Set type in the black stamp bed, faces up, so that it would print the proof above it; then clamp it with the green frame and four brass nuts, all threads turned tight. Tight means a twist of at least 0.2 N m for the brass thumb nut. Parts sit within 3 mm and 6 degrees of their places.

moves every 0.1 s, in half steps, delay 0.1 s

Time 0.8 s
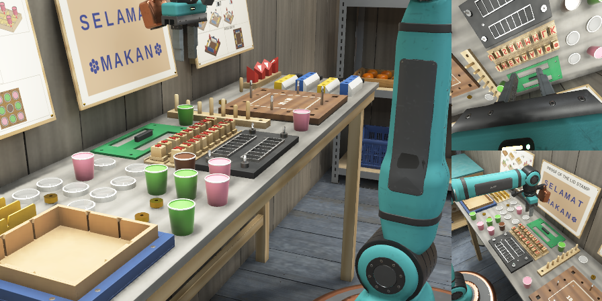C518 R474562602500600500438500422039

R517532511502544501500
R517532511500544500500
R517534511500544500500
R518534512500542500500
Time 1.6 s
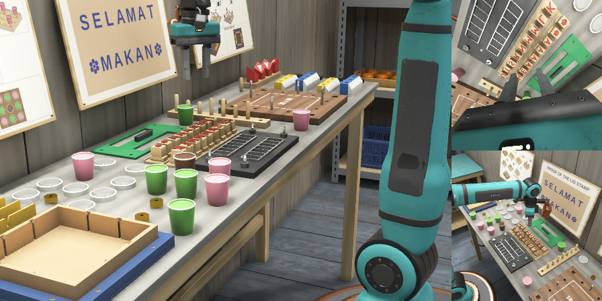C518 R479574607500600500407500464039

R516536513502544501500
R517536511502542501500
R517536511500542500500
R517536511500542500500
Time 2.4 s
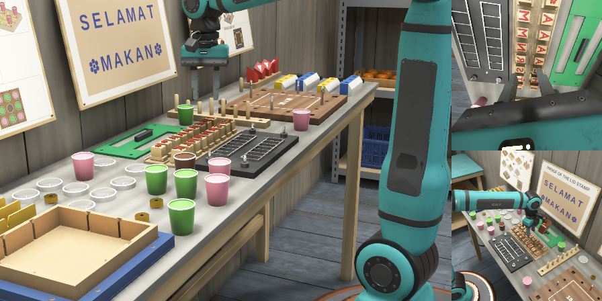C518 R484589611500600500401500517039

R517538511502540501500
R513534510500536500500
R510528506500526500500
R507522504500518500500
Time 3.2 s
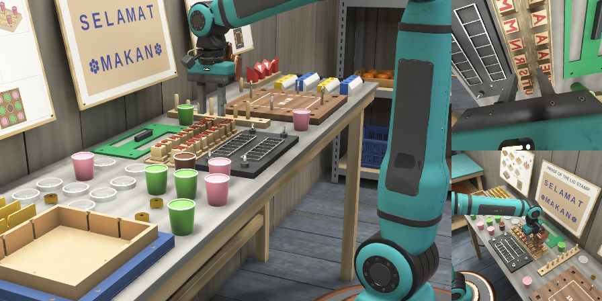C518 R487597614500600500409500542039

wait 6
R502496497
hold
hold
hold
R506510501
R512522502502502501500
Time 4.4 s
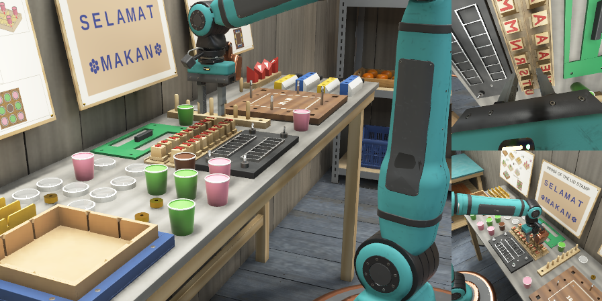C518 R487597614500600500409500542039

R519538504
R523546504
R517546503
R509538500
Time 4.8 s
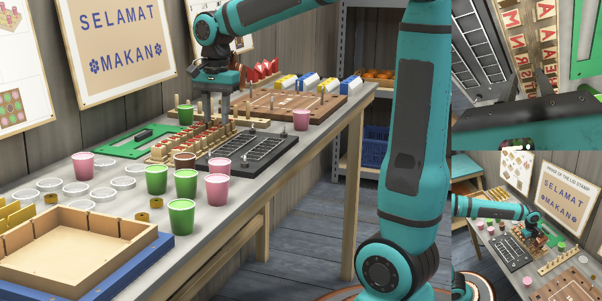C518 R491605615500600500410500543039

R503528499
R501518498
R501510498
hold
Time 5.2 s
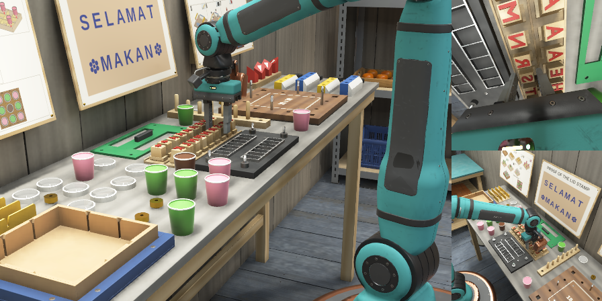C518 R491609615500600500410500543039

hold
R501498498500500500479
hold
hold
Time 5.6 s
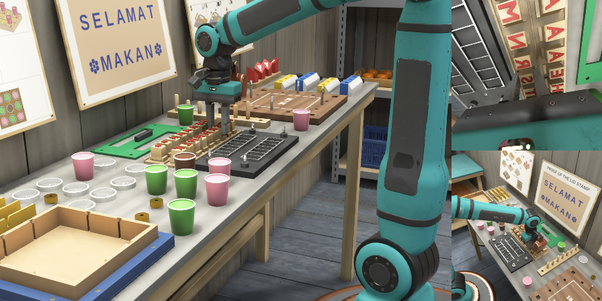C518 R491609615500600500410500543027

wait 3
R503484499
R503468499
R503444499
R504430497
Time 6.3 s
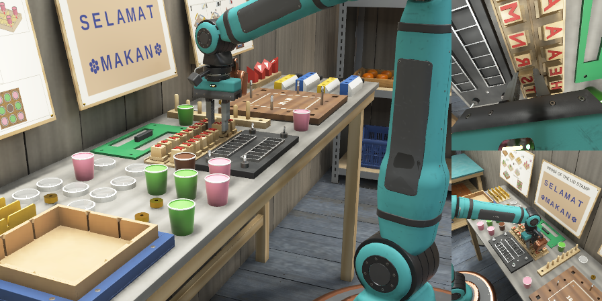C518 R491605615500600500410500543027

R525432489
R548446479
R572462469
R581474465
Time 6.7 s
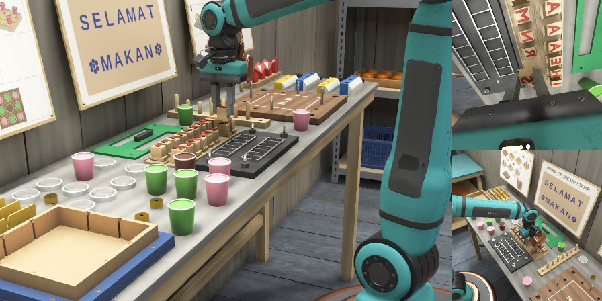C518 R498595612500600500410499543027

R575490468
R558502475
R536514485
R517518494
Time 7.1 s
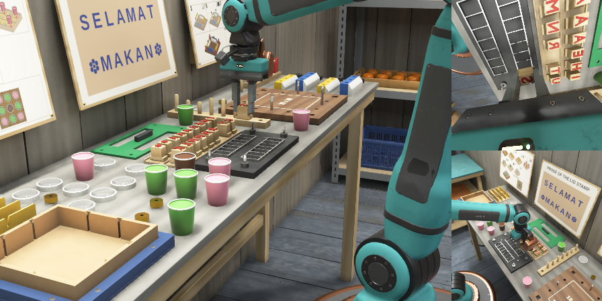C518 R508595607500600500410499543027

hold
hold
hold
hold
R500520500
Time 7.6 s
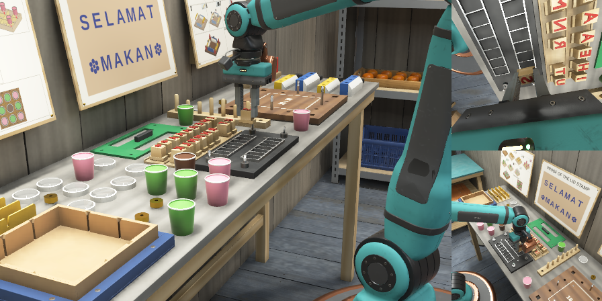C518 R509597607500600500410500543027

R500542500
R500552500
R501544498
R501530498
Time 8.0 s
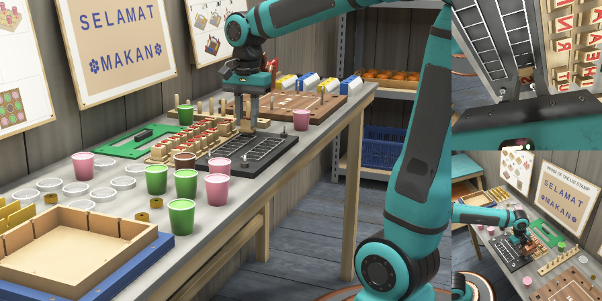C518 R509604607500600500410500543027

R501520498500500500512
hold
hold
hold
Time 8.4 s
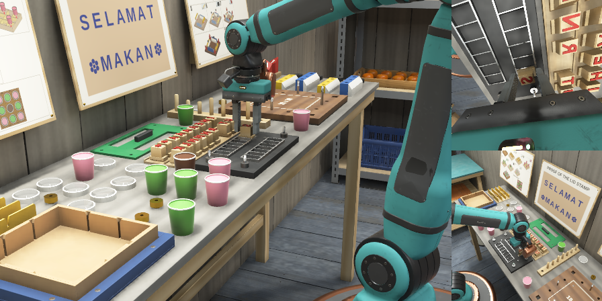C518 R509607607500600500410500543039

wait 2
R501488498
R501476498
R503458499
R497450501
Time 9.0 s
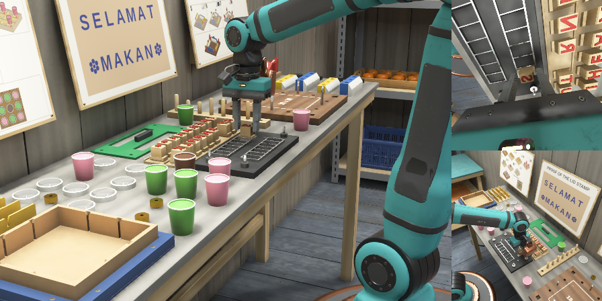C518 R509604607500600500410500543039

R475454511
R446466523
R424482533
R412494538
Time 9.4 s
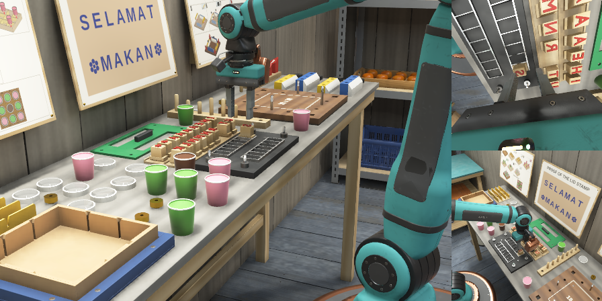C518 R501598611500600500410500543039

R410502539
R410508539
R420514533
R433516527
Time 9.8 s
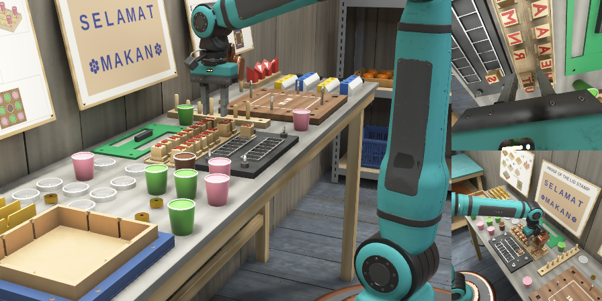C518 R485599618501600500410501543039

R454516518
R471512511
R485508506
hold
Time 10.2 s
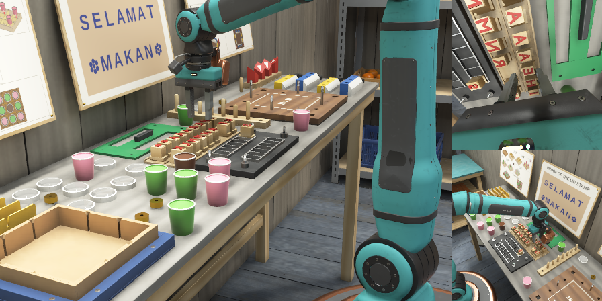C518 R479602621500600500410500543039

hold
hold
R504518497
R504536497
R503542499
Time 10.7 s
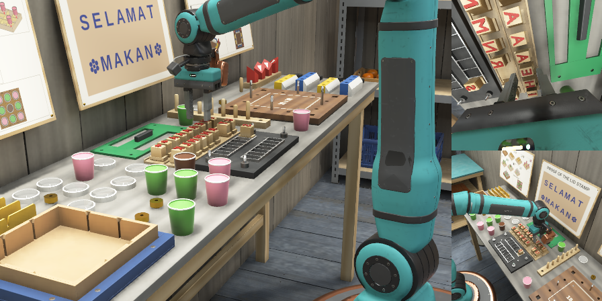C518 R479604621500600500410500543039

R500532500
R501518498
hold
hold
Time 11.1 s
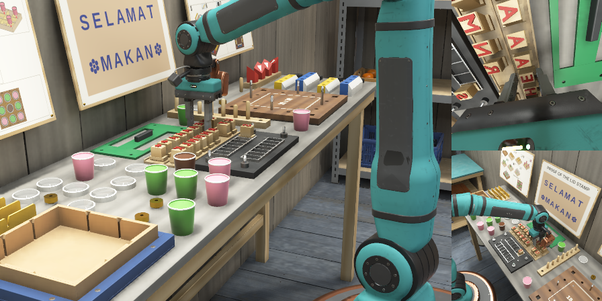C518 R479609621500600500410500543039

R501498498502500501479
hold
hold
hold
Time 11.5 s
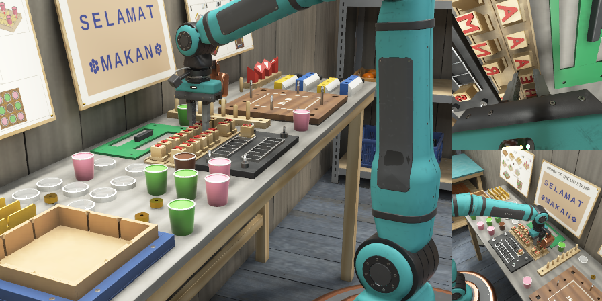C518 R479610621500600501410499543027

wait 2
R501484498
R501468498
R503444499
R506430497
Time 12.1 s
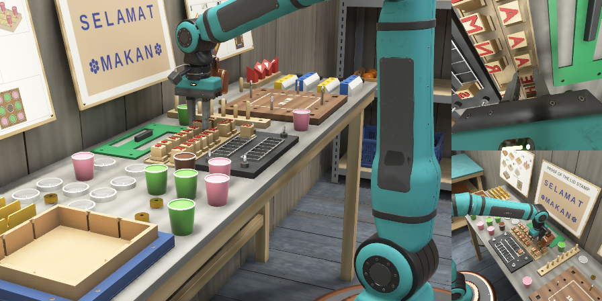C518 R479605621500600501410499543027

R529434482
R553448463
R578466447
R589476439
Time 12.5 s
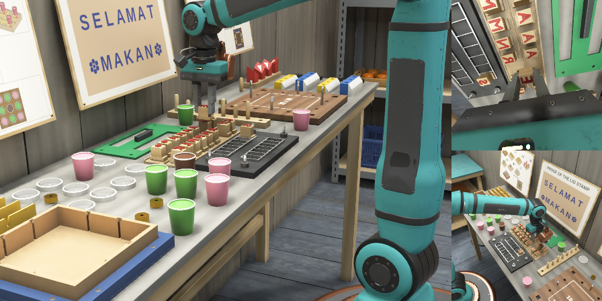C518 R486596616499600501410499543027

R595484436498500499500
R592490437
R580496446
R562504459
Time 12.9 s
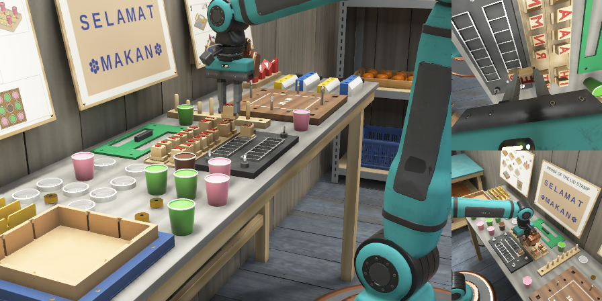C518 R502594605499600500410499543027

R537514475
R516518488
R505514496
hold
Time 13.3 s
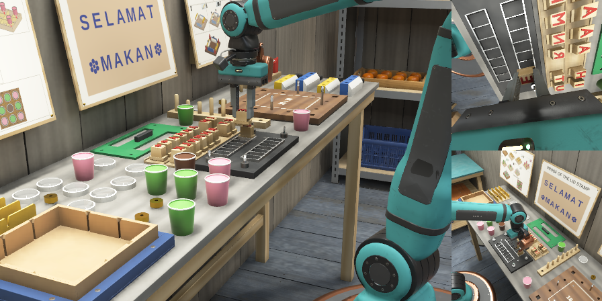C518 R506597602500600500410500543027

hold
R503498499
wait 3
R501520498
R501540498
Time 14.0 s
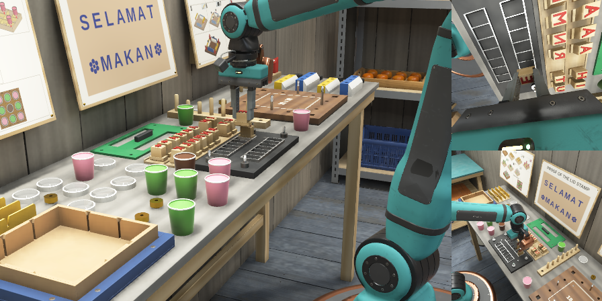C518 R506598602500600500410500543027

R501550498
R501544498
R501530498
R503520499502500501512
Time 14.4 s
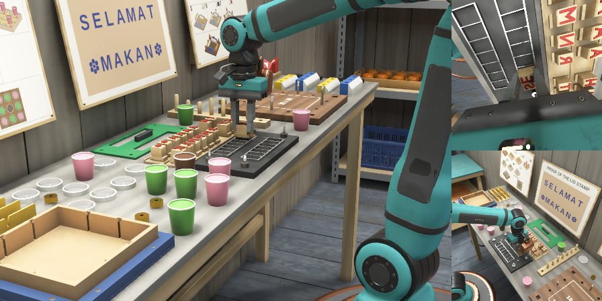C518 R506606602500600500410500543027

hold
hold
R501498498
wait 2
R501488498
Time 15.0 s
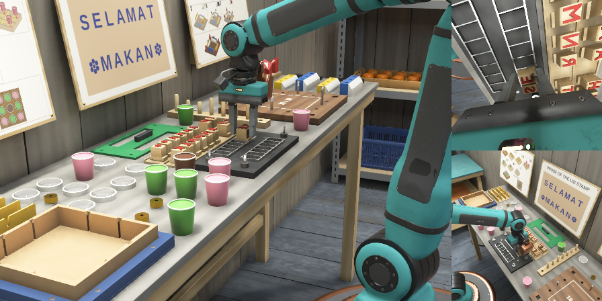C518 R506607602500600501410499543039

R501474498
R503458499
R497450496
R471454477
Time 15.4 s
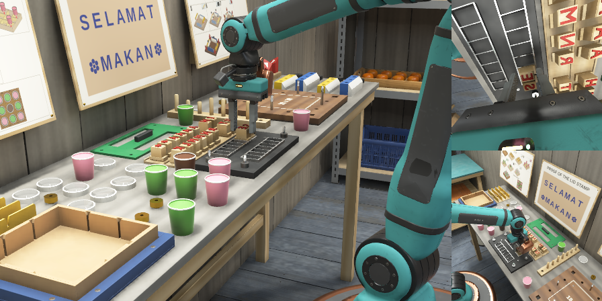C518 R506603602499600501410499543039

R440466455
R414482436
R405494429
R400504424
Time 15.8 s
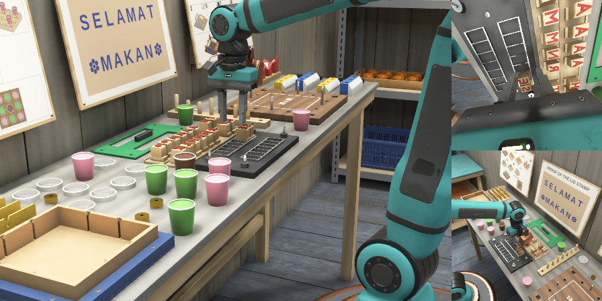C518 R496597594500600501410500543039

R400510424
R410514432
R425514442
R447516459
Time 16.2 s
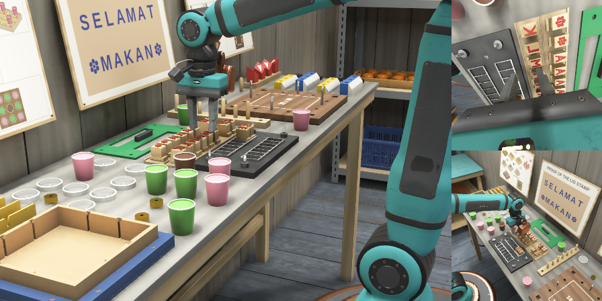C518 R479599582500600501410500543039

R467516473
R484512487
hold
hold
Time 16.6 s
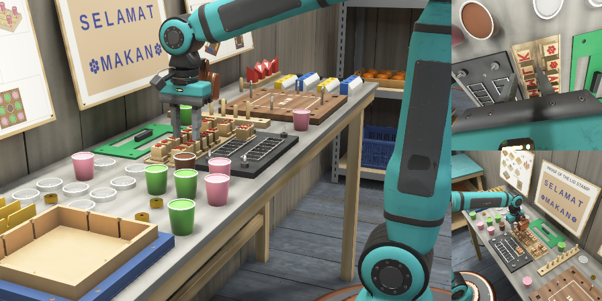C518 R473602578500600501410500543039

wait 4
R502498501
hold
hold
hold
R500518500
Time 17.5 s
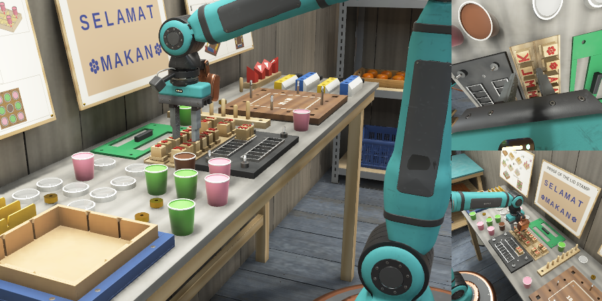C518 R473602578500600501410499543039

R500536500498500499500
R500542500
R500534500
R503518499
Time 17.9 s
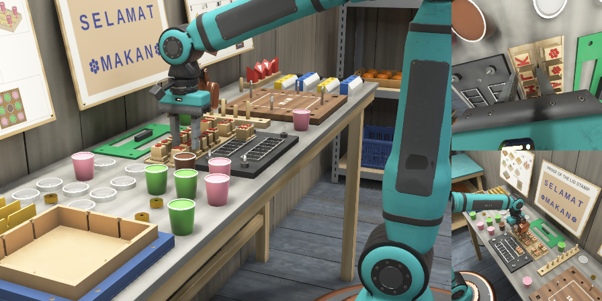C518 R473608578500600500410500543039

hold
hold
R501498498500500500479
hold
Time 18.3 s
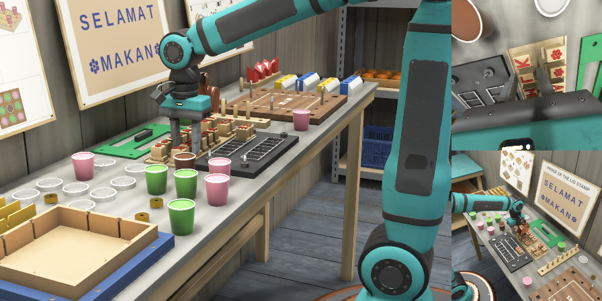C518 R473610578500600500410500543031

hold
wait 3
R502484501
R502468501
R502444501
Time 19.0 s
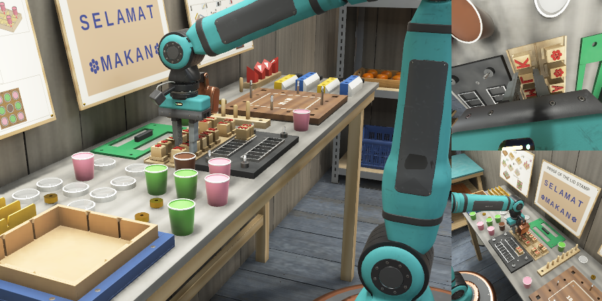C518 R473608578500600500410500543027

R506430501
R531434517
R563450535
R587466553
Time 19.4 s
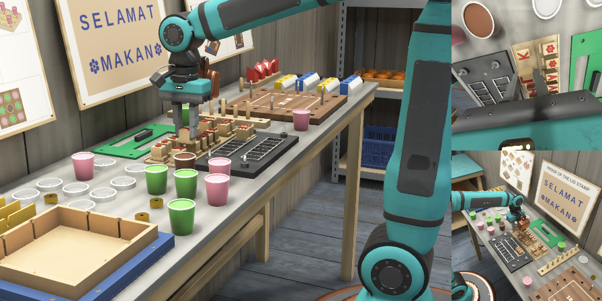C518 R475598580500600500410500543027

R599476560
R603484562
R603490562
R590498552
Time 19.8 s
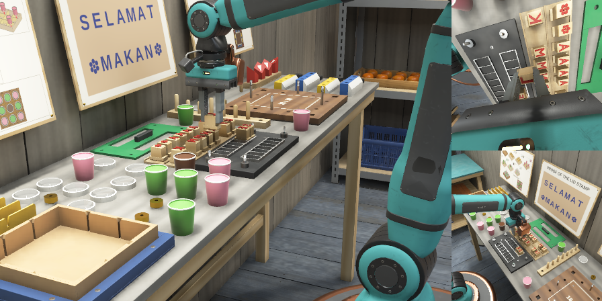C518 R492594590500600499410500543027

R571506542503500499500
R544514524
R521518512
R507514504
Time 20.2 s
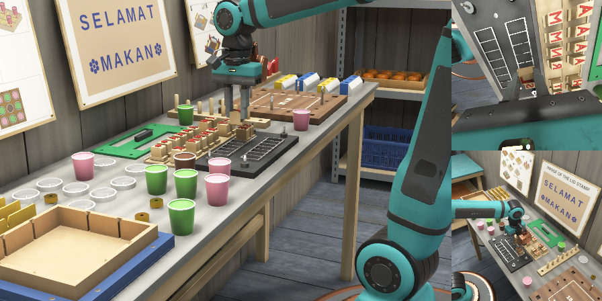C518 R503595597500600500410500543027

hold
hold
hold
R501520498
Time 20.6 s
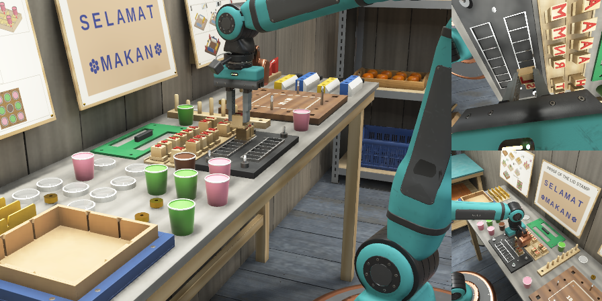C518 R504597597500600500410500543027

R501540498
R500550500
R502544501
R503532499
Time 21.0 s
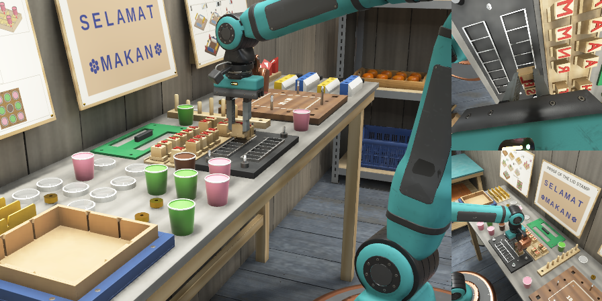C518 R504605597500600500410500543027

R503518499500500500512
R501508498
hold
hold
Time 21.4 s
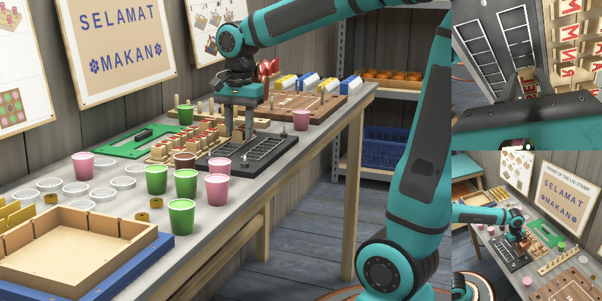C518 R504607597500600500410500543039

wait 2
R503488499
R503474499
R503458499
R496450503
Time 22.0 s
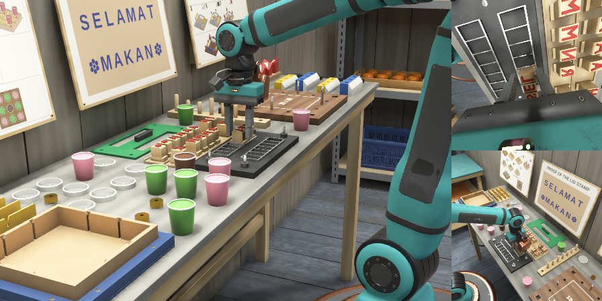C518 R504605597500600500410500543039

R474454513
R448466528
R427482542
R416494547
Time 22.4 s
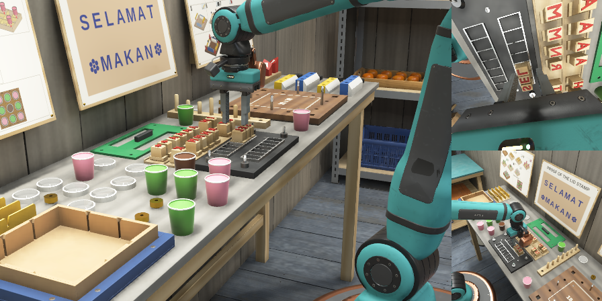C518 R498598600500600500410500543039

R414504548
R414510548
R424514542
R438514537
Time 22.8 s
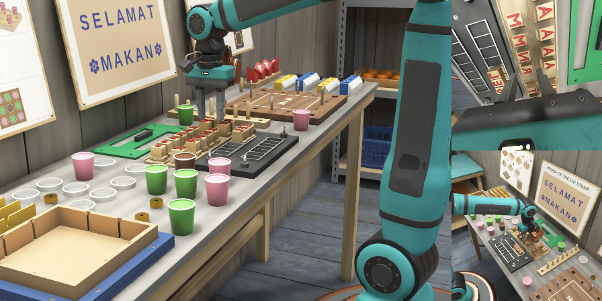C518 R483599609501600500410501543039

R457514524
R473514515
R487508507
hold
